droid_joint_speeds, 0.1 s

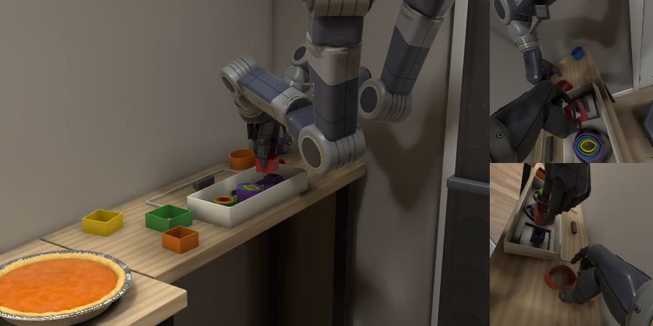R joints 0 25 27 71 26 -93 -88, 495 -224 56, 0 0 -100, 42 91 0, 41, tips 15 8 124, 15 85 125, 7 43 74, -10 40 66, -21 39 60. L joints -52 21 30 82 19 -79 -54, 416 -91 87, -1 0 -100, -25 97 0, 22, tips 15 -22 124, 15 -72 126, 7 -45 62, -10 -42 56, -22 -42 51. Torso joints 745. Base. Camera -519 1290 611, 56 -77 -31, -81 -58 -1

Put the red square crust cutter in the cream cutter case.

[0.00, 0.00, 0.00, 0.00, 0.00, 0.00, 0.00, 0.58, 0.000, 0.000, 0.000, 0.000, 0.000, 0.000, 0.000, 0.000, 0.000, 0.000, 0.000, 0.000, 0.000, 0.000, 0.000, 0.18, 0.38, -0.16, -0.53, 0.09, -0.20, -0.59, 0.93, 0.000, 0.000, 0.000, 0.000, 0.000, 0.000, 0.000, 0.000, 0.000, 0.000, 0.000, 0.000, 0.000, 0.000, 0.000, 0.000, 0.000, 0.000, 0.00]
